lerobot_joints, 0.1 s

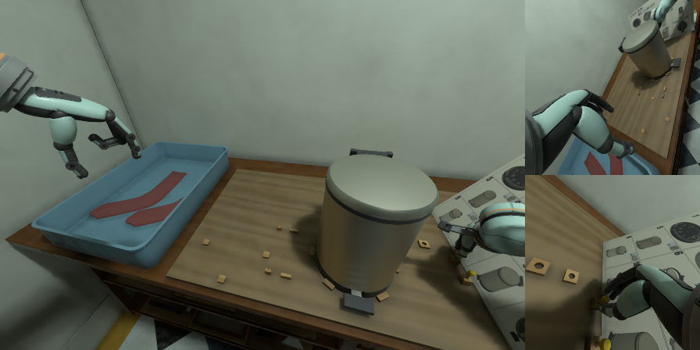R joints 81 72 -82 93 74 -74 105, 612 -356 858, 0 0 -100, 86 -50 0, 14, tips 13 26 104, 20 54 105, 5 52 105. L joints 69 121 -25 115 154 -86 25, 383 329 1184, 0 0 -100, -86 51 0, 41, tips 13 -3 104, 13 -76 106, 5 -37 62. Torso joints 194. Base. Camera 183 25 1332, 79 24 -56, 26 -96 -5
{"right_j1.pos": 81.3, "right_j2.pos": 72.2, "right_j3.pos": -82.1, "right_j4.pos": 92.8, "right_j5.pos": 73.7, "right_j6.pos": -73.7, "right_j7.pos": 104.5, "right_grip.pos": 18, "right_thumb_x.pos": 12.9, "right_thumb_y.pos": 26.1, "right_thumb_z.pos": 104.5, "right_index_x.pos": 19.8, "right_index_y.pos": 53.6, "right_index_z.pos": 105.2, "right_middle_x.pos": 5.4, "right_middle_y.pos": 52.4, "right_middle_z.pos": 105.4, "left_j1.pos": 68.7, "left_j2.pos": 121.1, "left_j3.pos": -24.9, "left_j4.pos": 115.3, "left_j5.pos": 154.2, "left_j6.pos": -85.6, "left_j7.pos": 25.3, "left_grip.pos": 51, "left_thumb_x.pos": 12.7, "left_thumb_y.pos": -2.9, "left_thumb_z.pos": 104.3, "left_index_x.pos": 13.1, "left_index_y.pos": -76.0, "left_index_z.pos": 105.5, "left_middle_x.pos": 5.0, "left_middle_y.pos": -36.8, "left_middle_z.pos": 62.2, "t1.pos": 194.4, "forward.pos": 0.0, "left.pos": 0.0, "turn_left.pos": 0.0}

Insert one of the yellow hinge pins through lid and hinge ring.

{"right_j1.pos": 81.3, "right_j2.pos": 72.2, "right_j3.pos": -82.2, "right_j4.pos": 92.8, "right_j5.pos": 73.7, "right_j6.pos": -73.7, "right_j7.pos": 104.5, "right_grip.pos": 9, "right_thumb_x.pos": 12.9, "right_thumb_y.pos": 30.1, "right_thumb_z.pos": 104.5, "right_index_x.pos": 19.8, "right_index_y.pos": 49.6, "right_index_z.pos": 105.2, "right_middle_x.pos": 5.4, "right_middle_y.pos": 47.4, "right_middle_z.pos": 105.4, "left_j1.pos": 68.7, "left_j2.pos": 121.2, "left_j3.pos": -24.9, "left_j4.pos": 115.3, "left_j5.pos": 154.2, "left_j6.pos": -85.6, "left_j7.pos": 25.2, "left_grip.pos": 50, "left_thumb_x.pos": 12.6, "left_thumb_y.pos": -2.9, "left_thumb_z.pos": 104.3, "left_index_x.pos": 13.8, "left_index_y.pos": -76.0, "left_index_z.pos": 105.5, "left_middle_x.pos": 5.0, "left_middle_y.pos": -36.8, "left_middle_z.pos": 62.4, "t1.pos": 194.4, "forward.pos": 0.0, "left.pos": 0.0, "turn_left.pos": 0.0}
